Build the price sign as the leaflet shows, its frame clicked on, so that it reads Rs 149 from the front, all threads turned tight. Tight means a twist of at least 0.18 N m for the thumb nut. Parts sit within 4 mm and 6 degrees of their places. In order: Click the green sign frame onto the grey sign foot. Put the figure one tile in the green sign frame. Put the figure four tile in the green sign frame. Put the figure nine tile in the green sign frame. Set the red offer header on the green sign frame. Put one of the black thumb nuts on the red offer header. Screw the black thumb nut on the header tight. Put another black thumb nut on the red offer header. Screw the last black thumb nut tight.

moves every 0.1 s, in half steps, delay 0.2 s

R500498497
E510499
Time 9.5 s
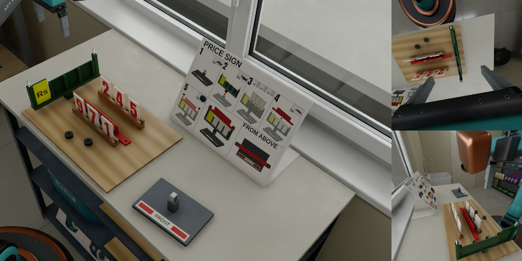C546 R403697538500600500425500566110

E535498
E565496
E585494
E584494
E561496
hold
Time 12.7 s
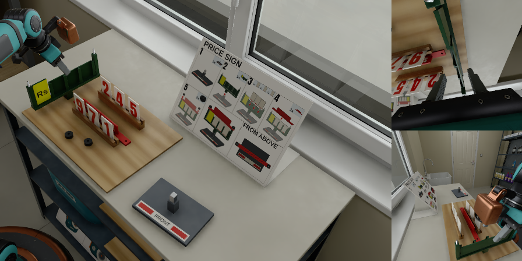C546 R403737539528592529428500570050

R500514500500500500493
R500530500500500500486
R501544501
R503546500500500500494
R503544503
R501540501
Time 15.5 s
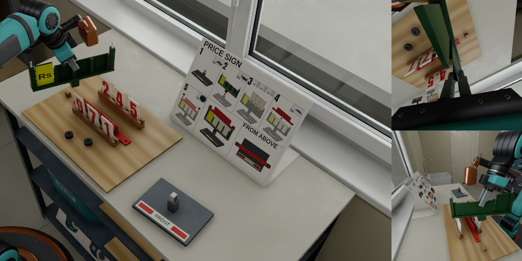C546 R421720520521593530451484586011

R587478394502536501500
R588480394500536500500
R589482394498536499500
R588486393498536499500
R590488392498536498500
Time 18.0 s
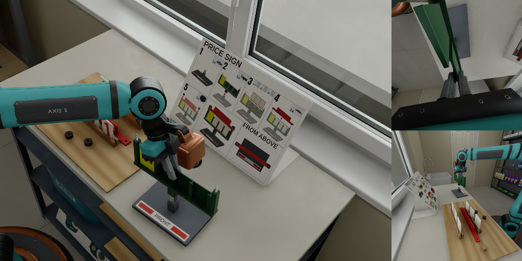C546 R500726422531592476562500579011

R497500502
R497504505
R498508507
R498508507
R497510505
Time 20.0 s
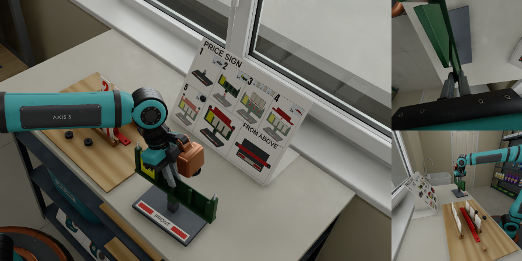C546 R500736424531592475562501579011

R498518501
R498524501
R498528501
R498532501
R498496501
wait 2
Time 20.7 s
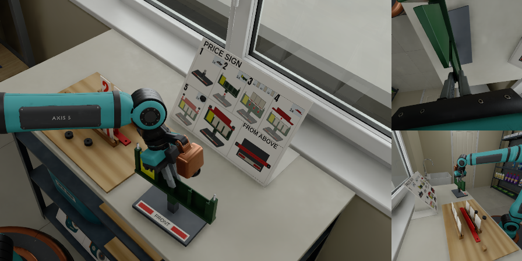C546 R500736424531591474562501578011

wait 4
R498492504
R498488504
R498484504
R497496500
R497496500
hold
hold
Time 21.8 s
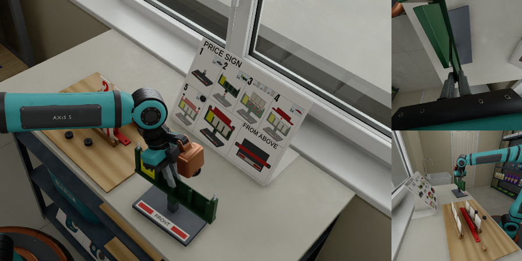C546 R500736424531592474562501578011

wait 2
R498498501500500500525
hold
R498498501
hold
R497484500
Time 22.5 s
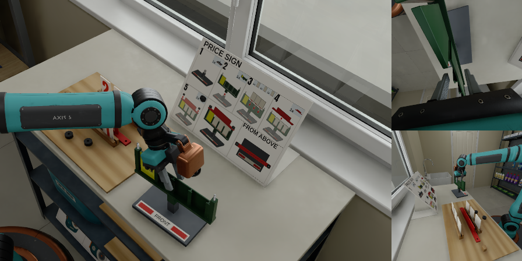C546 R500736424531591474562501578036

R497458500
R494428505506500501500
R487402516511500501500
R473396534521498501500
R455404559529498498500
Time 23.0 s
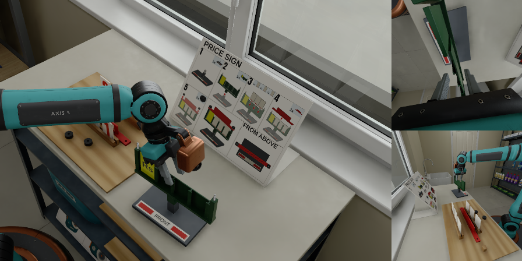C546 R500729424531592476562500578036

R438420579535498496500
R426440594536498494500
R419458601530498497503
R415476605523500500500
R413490606517502505500
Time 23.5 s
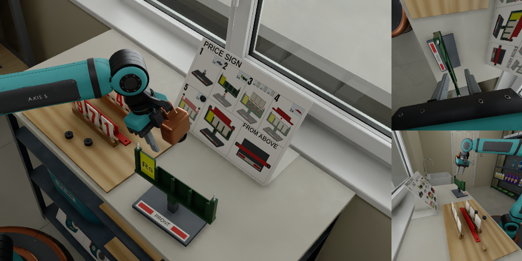C546 R489711439533594497561481577038

R411502606513502507500
R412512604513502507500
R411522602512502508500
R412530600512502511500
R414542597507502515500
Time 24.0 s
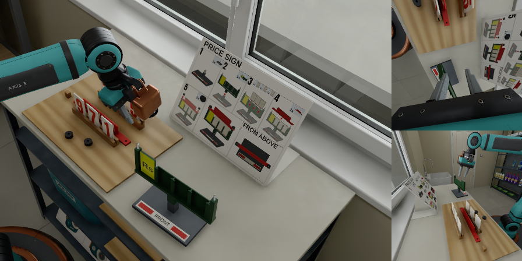C546 R471710462531595507562474574039

R416552592501502520500
R417566584491502526500
R425580573485504535500
R438596560484504536500
R455600540488504531500
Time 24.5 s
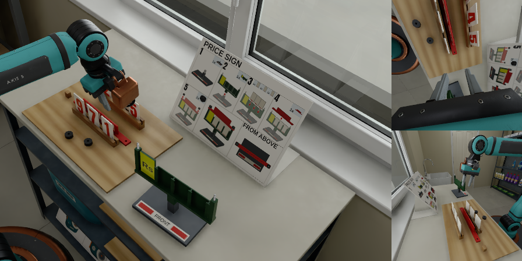C546 R453721482518598507567482572039

R471590522492502521500
R484566507
R493536501500500506500
hold
R499502499
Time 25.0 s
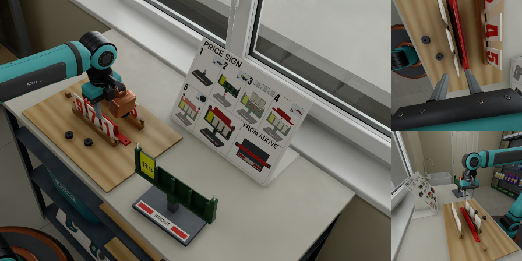C546 R445739489501600500570500571039

hold
hold
R499518501500500500491
R499538501500500500483
R499550501
R499548501500498500500
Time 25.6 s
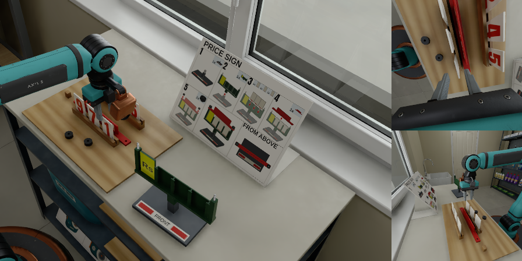C546 R445741489500600500570500571030

R499532501
hold
hold
R499498499500500500478
hold
